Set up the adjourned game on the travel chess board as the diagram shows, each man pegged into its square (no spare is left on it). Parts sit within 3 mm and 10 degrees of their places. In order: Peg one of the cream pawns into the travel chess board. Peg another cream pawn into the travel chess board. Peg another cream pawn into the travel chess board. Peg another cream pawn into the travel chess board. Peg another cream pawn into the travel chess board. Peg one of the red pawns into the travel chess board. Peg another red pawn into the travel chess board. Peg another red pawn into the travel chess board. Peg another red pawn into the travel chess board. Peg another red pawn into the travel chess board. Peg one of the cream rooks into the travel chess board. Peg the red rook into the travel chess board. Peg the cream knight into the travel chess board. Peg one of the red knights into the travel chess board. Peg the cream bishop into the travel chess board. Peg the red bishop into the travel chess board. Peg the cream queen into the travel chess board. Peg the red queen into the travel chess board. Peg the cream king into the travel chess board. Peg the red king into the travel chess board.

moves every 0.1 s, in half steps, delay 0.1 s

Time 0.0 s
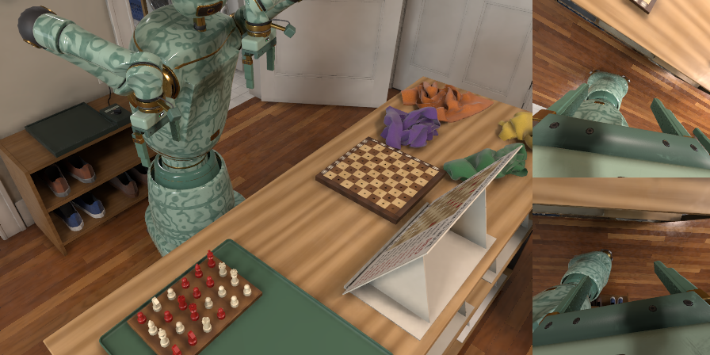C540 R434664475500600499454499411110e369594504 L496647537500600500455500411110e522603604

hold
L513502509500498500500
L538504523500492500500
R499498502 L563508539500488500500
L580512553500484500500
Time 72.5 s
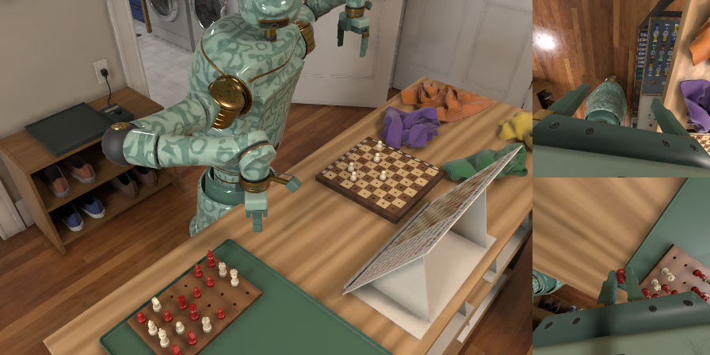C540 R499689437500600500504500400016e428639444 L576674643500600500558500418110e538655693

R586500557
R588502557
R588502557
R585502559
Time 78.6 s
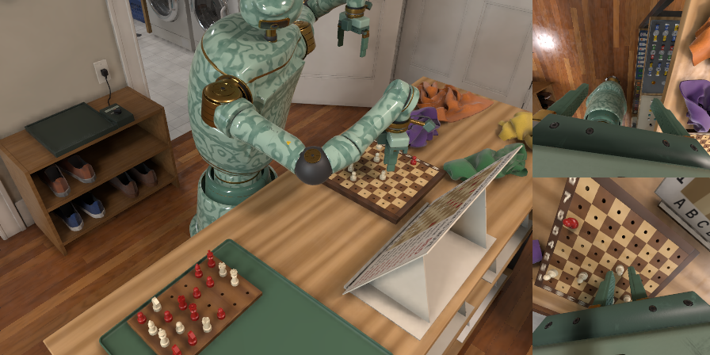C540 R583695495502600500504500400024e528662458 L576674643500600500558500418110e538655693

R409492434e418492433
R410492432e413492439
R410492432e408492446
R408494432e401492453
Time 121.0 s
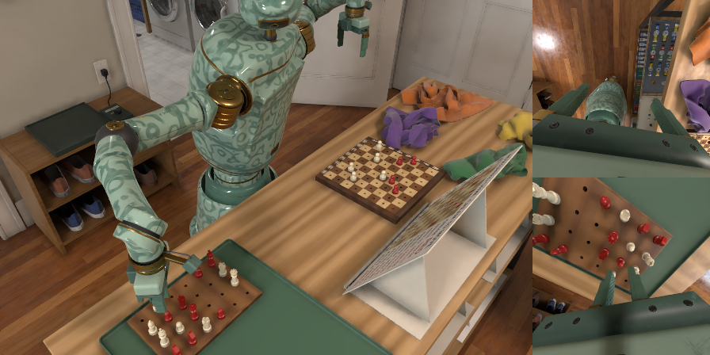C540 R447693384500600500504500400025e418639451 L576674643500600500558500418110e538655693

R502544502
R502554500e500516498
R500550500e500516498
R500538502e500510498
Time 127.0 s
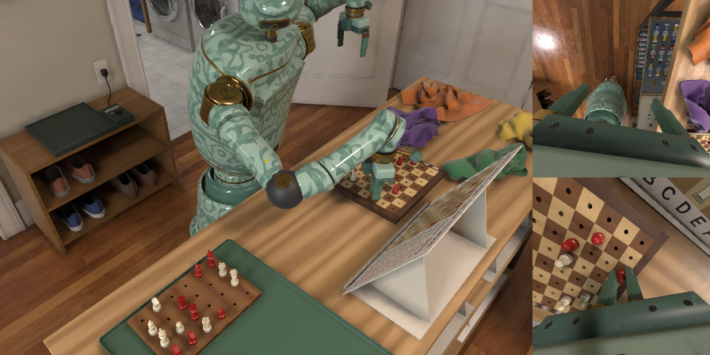C540 R573705477500600500504500400016e511670445 L576674643500600500558500418110e538655693

R500512500
hold
hold
R498502500500500500510
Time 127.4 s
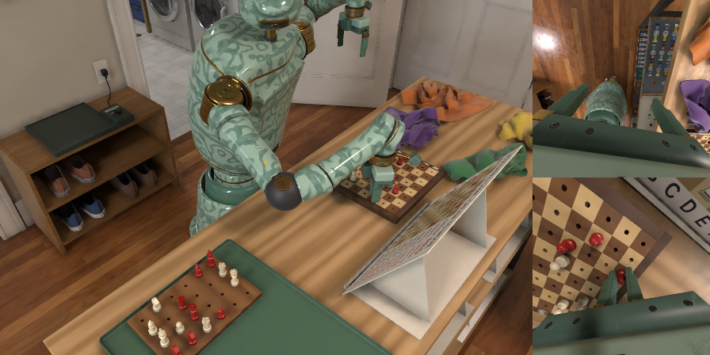C540 R573707477500600500504500400016e511672446 L576674643500600500558500418110e538655693

R498502500500500500508
hold
hold
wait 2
R500484500
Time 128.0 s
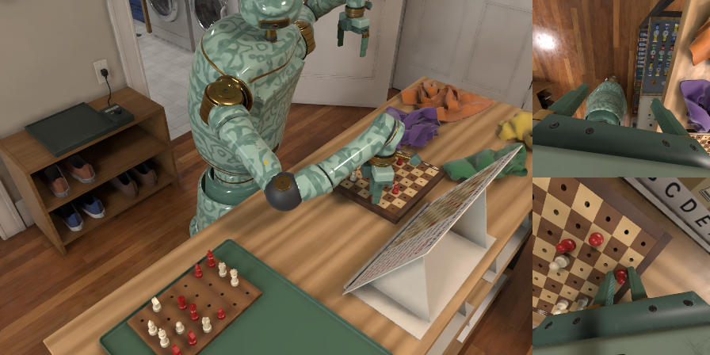C540 R573707477500600500504500400025e511672446 L576674643500600500558500418110e538655693

R500466500
R498462500
R494468497
R474474485e480484485
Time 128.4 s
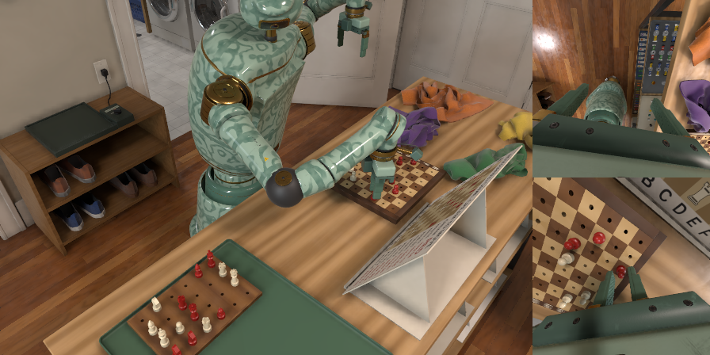C540 R573702477500600500504500400024e511667445 L576674643500600500558500418110e538655693

R449476470e453486472
R425478454e428486461
R412480447e410486459
R406484444e400486463
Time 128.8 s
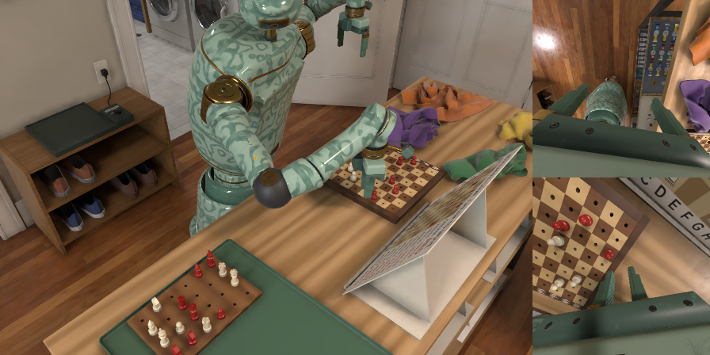C540 R563697470501600500504500400024e502664439 L576674643500600500558500418110e538655693

R406486444e397486471
R406490444e394486479
R406490442e393484489
R404490442e388482496
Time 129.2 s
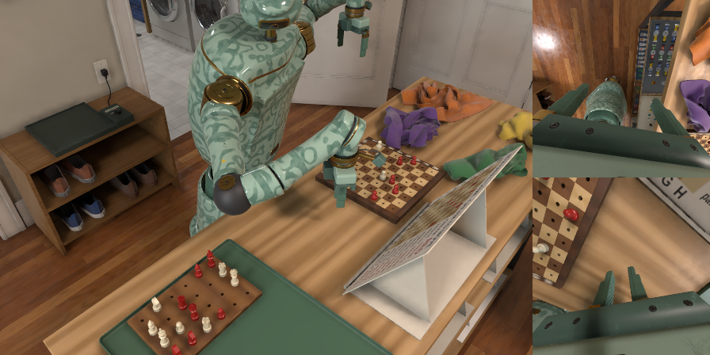C540 R544694458501600500504500400024e480661432 L576674643500600500558500418110e538655693

R404492442
R404494442
R404494442
R406496444
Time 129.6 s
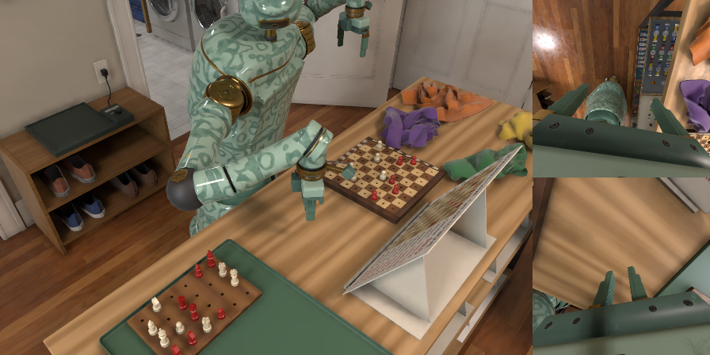C540 R524692445501600500504500400024e455656432 L576674643500600500558500418110e538655693

R406498444
R406498442
R406498442
R406500442e431462552
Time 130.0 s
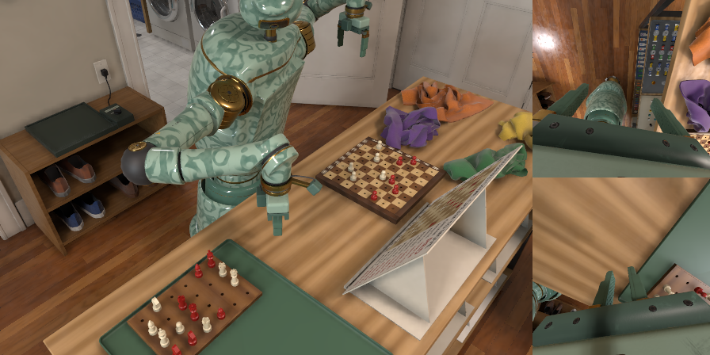C540 R504692433500600500504500400024e432643441 L576674643500600500558500418110e538655693

R408502444
R412504447
R419504452
R438502462
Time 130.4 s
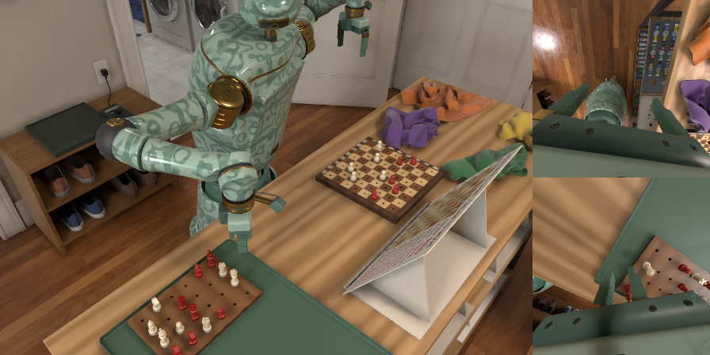C540 R484692420500600500504500400024e419636451 L576674643500600500558500418110e538655693

R457502473e486504514
R478502485
hold
R498498500
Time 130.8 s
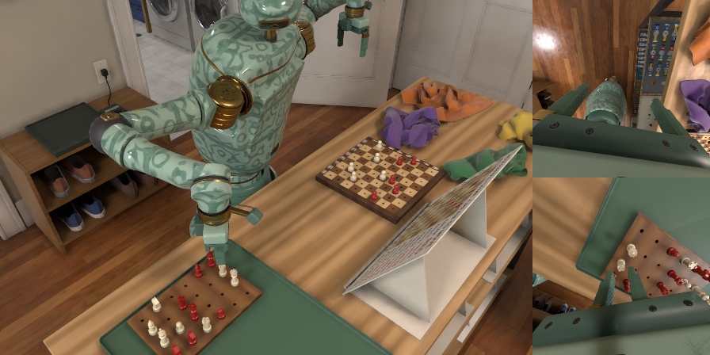C540 R474693414500600500504500400024e415636455 L576674643500600500558500418110e538655693

hold
hold
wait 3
R498524502
R498548504
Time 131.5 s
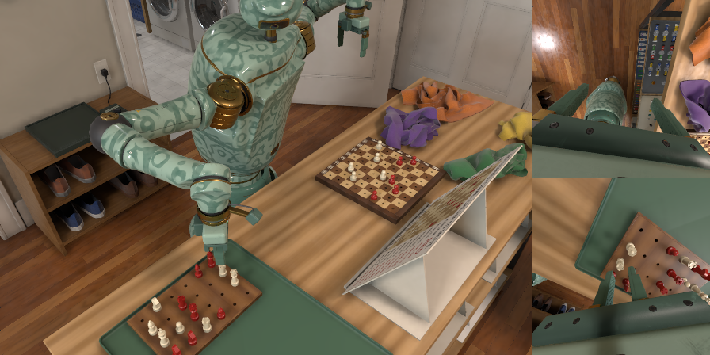C540 R474693414500600499504499400024e415636455 L576674643500600500558500418110e538655693

R498556502
R500552502
R500540502
R500526502
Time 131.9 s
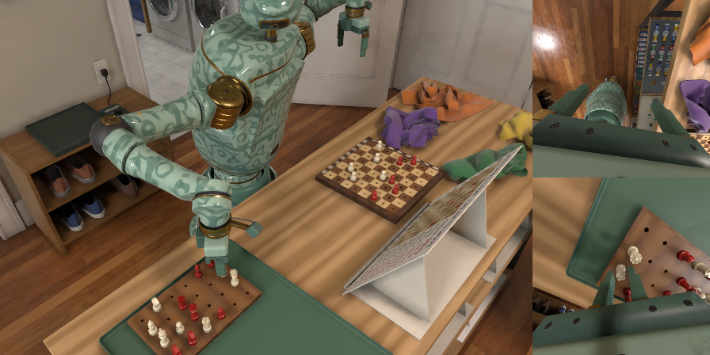C540 R474705414500600500504500400024e415638454 L576674643500600500558500418110e538655693

R500512500
R500506500
hold
hold
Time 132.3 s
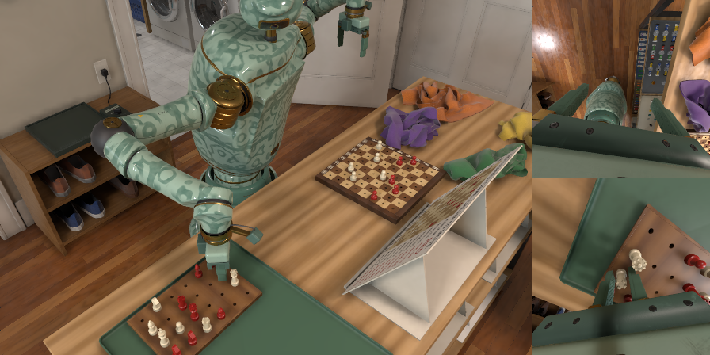C540 R474708414500600500504500400024e415638454 L576674643500600500558500418110e538655693

R498498500502500500476
hold
R500500500500500500500
hold
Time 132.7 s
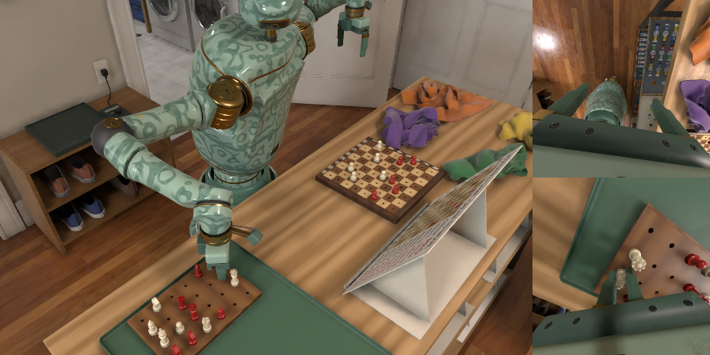C540 R474708414500600500504500400017e415638454 L576674643500600500558500418110e538655693

hold
hold
R500486500
R500470500e496500503
R500442500e493496507
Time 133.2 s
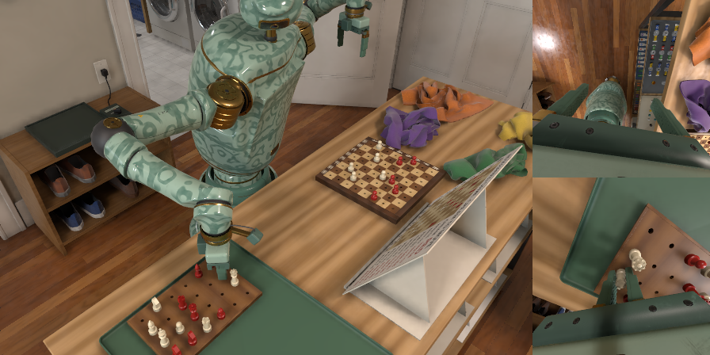C540 R474707414500600500504500400017e415638454 L576674643500600500558500418110e538655693

R504422502e497486506
R522438515e509488495
R547468530
R571486543
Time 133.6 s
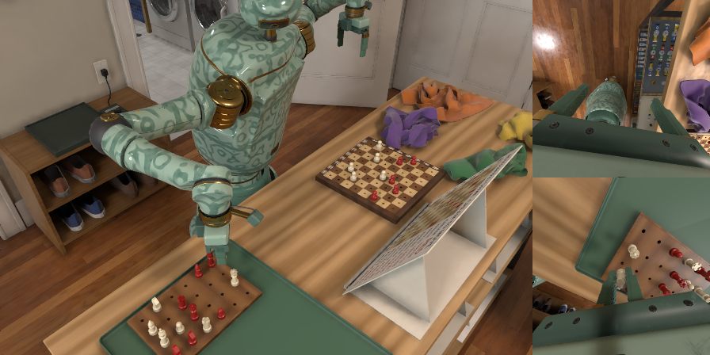C540 R476694415500600500504500400017e415636455 L576674643500600500558500418110e538655693

R582492553
R587494561
R585494563
R583496563
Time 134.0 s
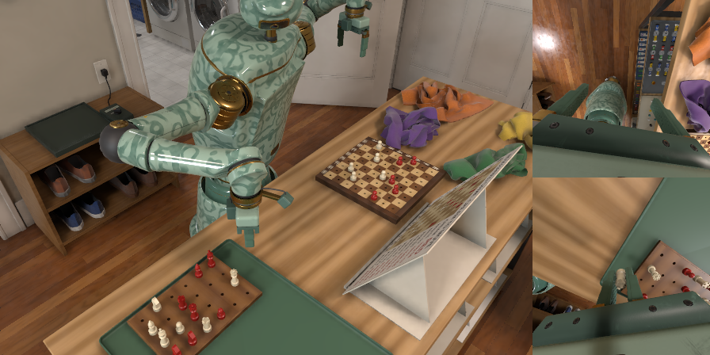C540 R492691426500600500504500400017e423637447 L576674643500600500558500418110e538655693

R581498564
R580498568
R580498570e598572456
R576498572e605564465
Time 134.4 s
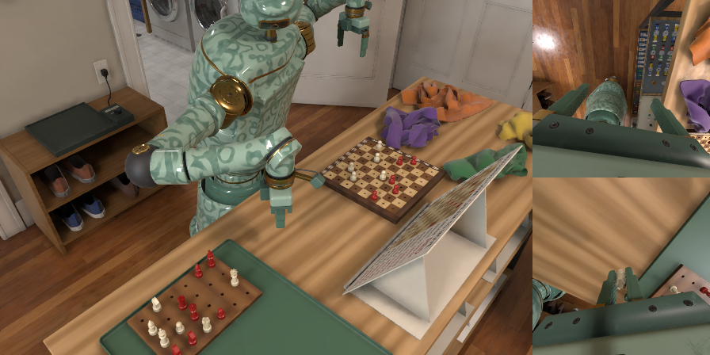C540 R512691443500600500504500400017e445652435 L576674643500600500558500418110e538655693

R574498574e614546476
R571502577e609530483
R571502579e608508491
R567502581
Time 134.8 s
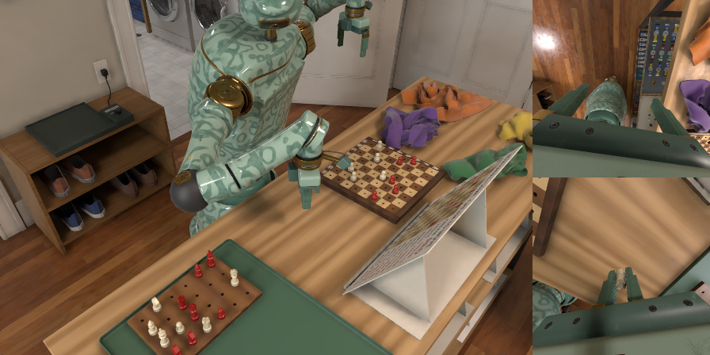C540 R528691459500600500504500400017e469659431 L576674643500600500558500418110e538655693

R565502581
R562504582500502500500e605490513
R562504584
R558504588500500498500
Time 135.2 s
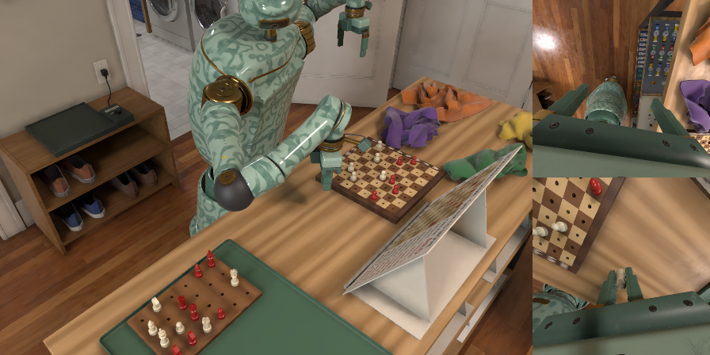C540 R540692475499600500504500400017e486658433 L576674643500600500558500418110e538655693

R555506589
R553508589e595504544
R553508591e592508552
R551510591e586506557
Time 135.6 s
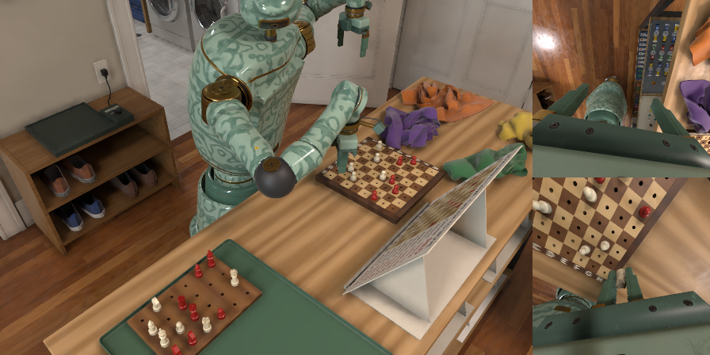C540 R553693494499600499504499400017e508656441 L576674643500600500558500418110e538655693

R549510593e579506562
R543514590e569510561
R536518581e559514560
R528518564e542516550
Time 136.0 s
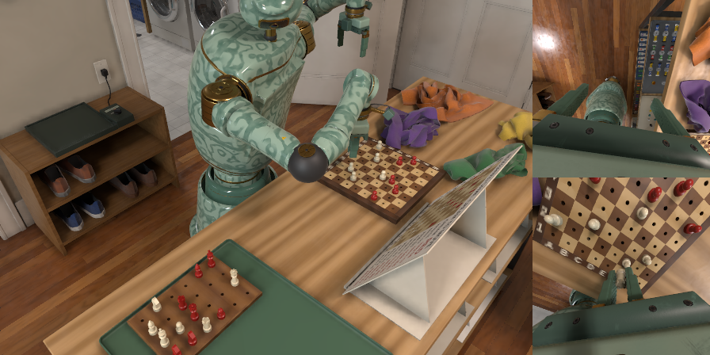C540 R564696516499600499504499400017e529658458 L576674643500600500558500418110e538655693

R520514547e528514536
R509506525
hold
hold
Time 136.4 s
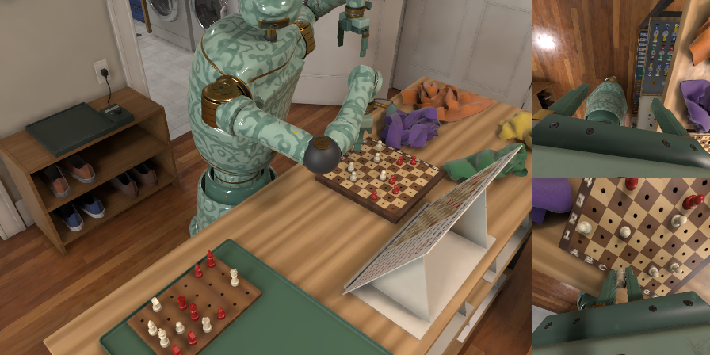C540 R567698525500600499504499400017e533659464 L576674643500600500558500418110e538655693

hold
R500500500
hold
hold
R496518500
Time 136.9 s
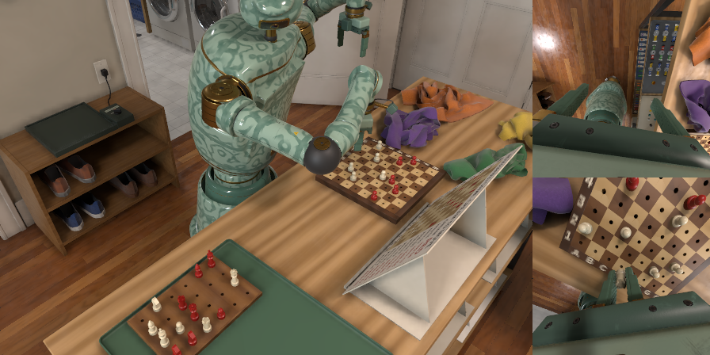C540 R567698525500600500504500400017e533659463 L576674643500600500558500418110e538655693

R494534501
R496532501
R498522500
R498518500
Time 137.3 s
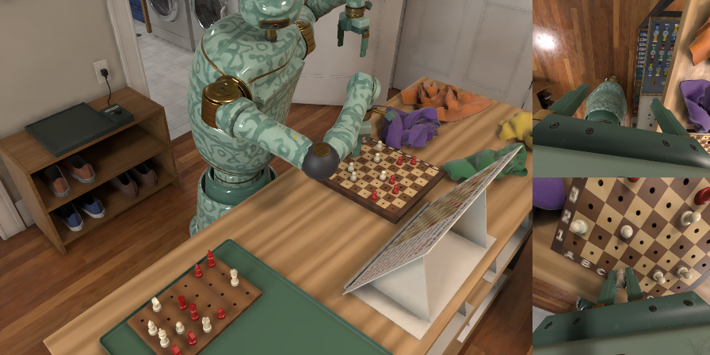C540 R567704525500600500504500400017e532663463 L576674643500600500558500418110e538655693

R500518500
R500510502
hold
hold
R500502500500500500510
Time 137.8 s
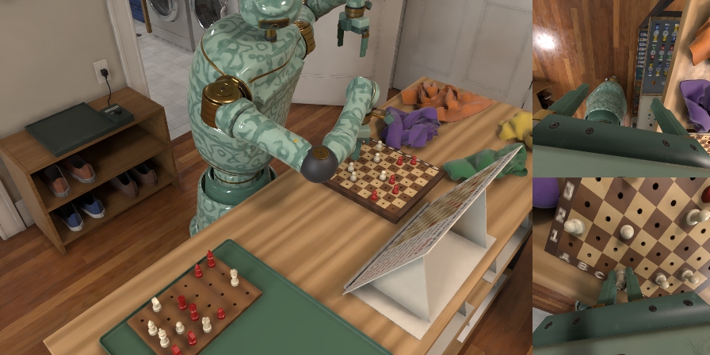C540 R567707525500600500504500400017e532666463 L576674643500600500558500418110e538655693

R500502500500500500508e498512502
Re498512502
hold
hold
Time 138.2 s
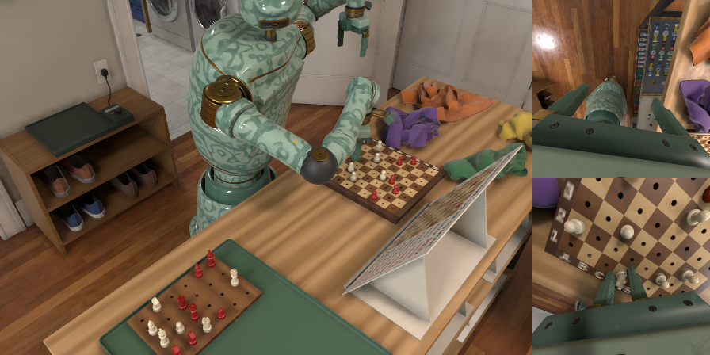C540 R567707525500600500504500400024e531667464 L576674643500600500558500418110e538655693

hold
R500484500
R500466500
R498458500
R497458496
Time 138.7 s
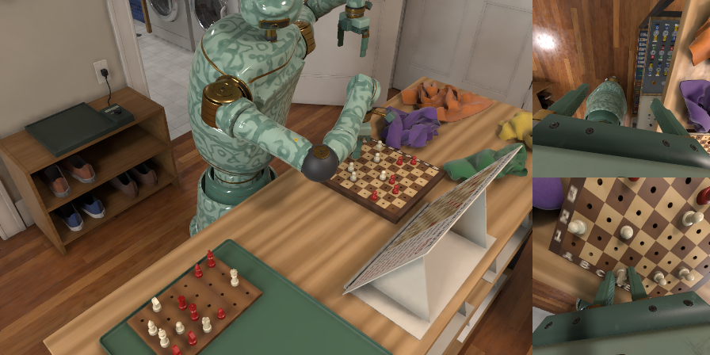C540 R567704525500600500504500400025e532664463 L576674643500600500558500418110e538655693

R487466472
R474476446e463486455
R461484423e443496439
R453488410e426498428
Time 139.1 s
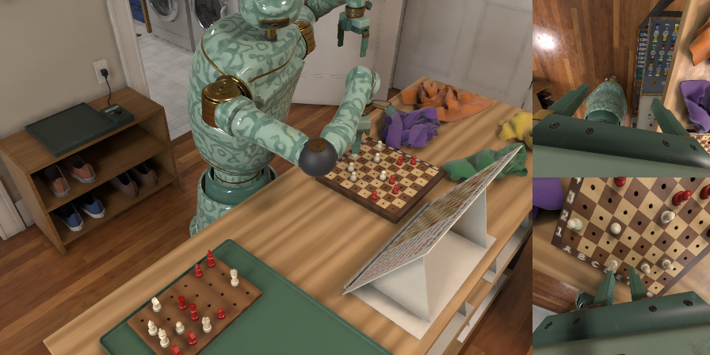C540 R563696517500600500504500400025e525658454 L576674643500600500558500418110e538655693

R450490403e416500429
R448492403e409500436
R443492404e402500444
R441492406e399500451
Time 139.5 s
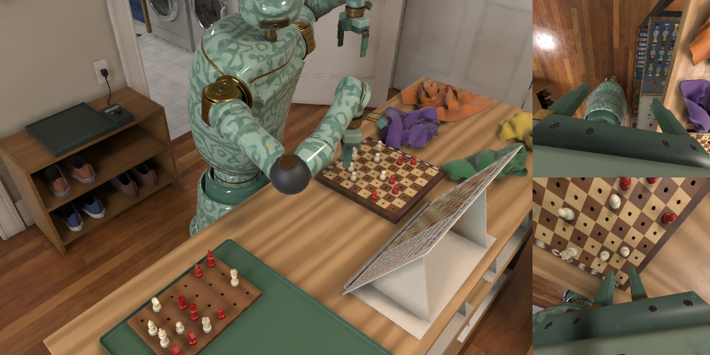C540 R554694498501600500504500400025e511658443 L576674643500600500558500418110e538655693

R441494406500500502500
R441496408
R437494410
R434494411
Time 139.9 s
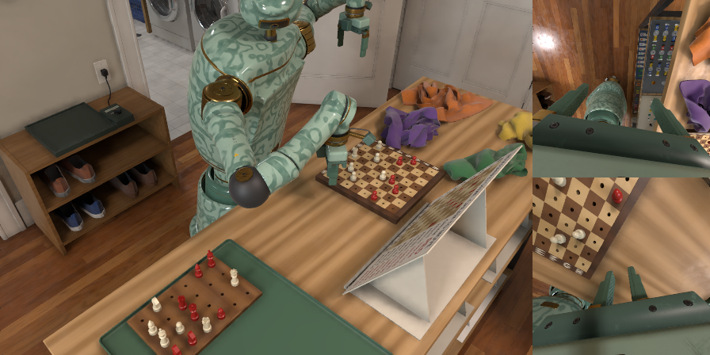C540 R542693478500600500504500400025e488658433 L576674643500600500558500418110e538655693

R434496411e386498492
R432498411e391496503
R430498413
R428498414
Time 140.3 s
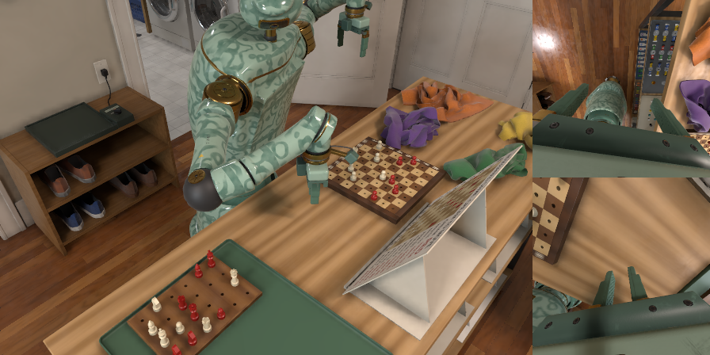C540 R528692459500600500504500400025e464657431 L576674643500600500558500418110e538655693

R426498416
R423498418500500500500
R423500420
R421500424
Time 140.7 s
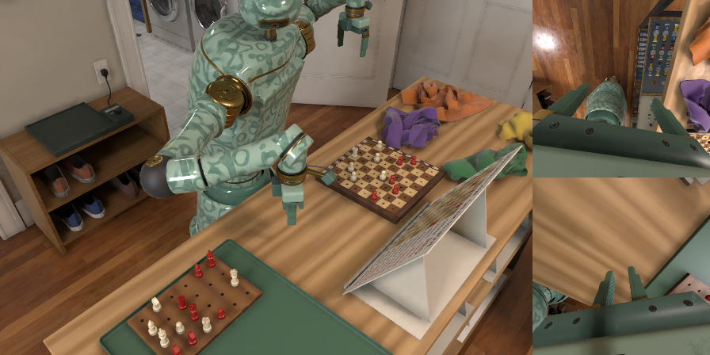C540 R513692441500600500504500400025e441650436 L576674643500600500558500418110e538655693

R421500426e433468540
R419500425
R418502427
R416502429
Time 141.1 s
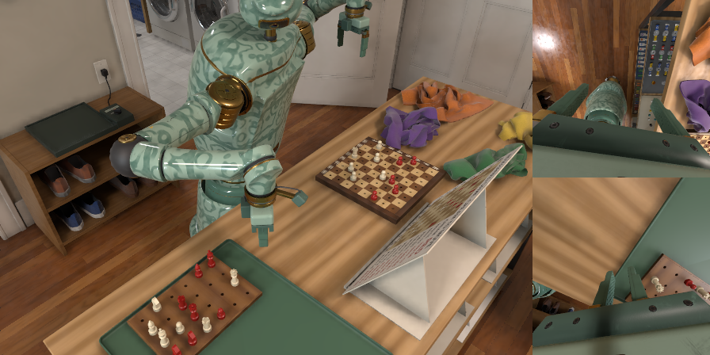C540 R496692424500600500504500400025e426642444 L576674643500600500558500418110e538655693

R414504433
R413504435e471496527
R413504435e477504519
R411506437e482506516
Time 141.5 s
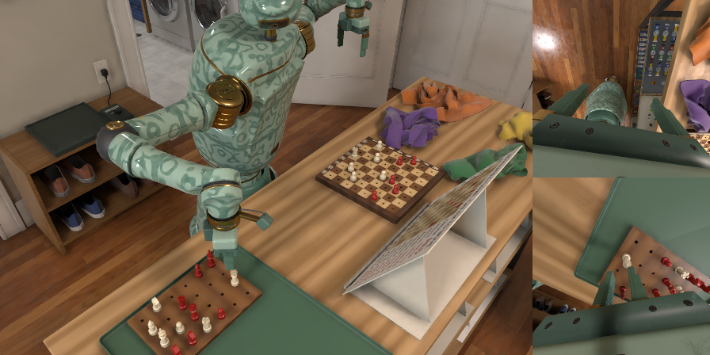C540 R477693409500600500504500400025e419639451 L576674643500600500558500418110e538655693

R415506441e486506512
R422506448
R438504460
R457504474
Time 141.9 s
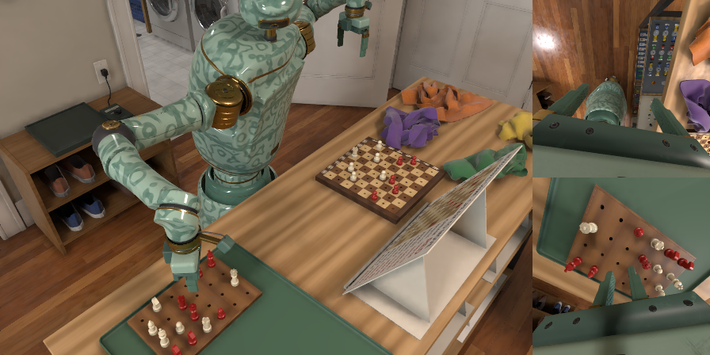C540 R459694396501600500504500400025e415640453 L576674643500600500558500418110e538655693

R479502487
R495500495
hold
hold
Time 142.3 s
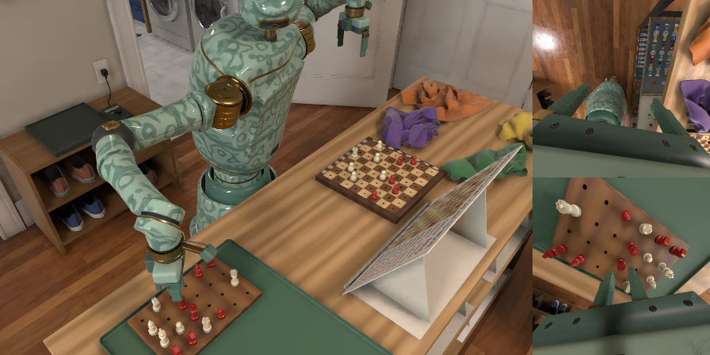C540 R453695392500600500504500400025e415640453 L576674643500600500558500418110e538655693

hold
hold
hold
hold
R502498500
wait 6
R500520500
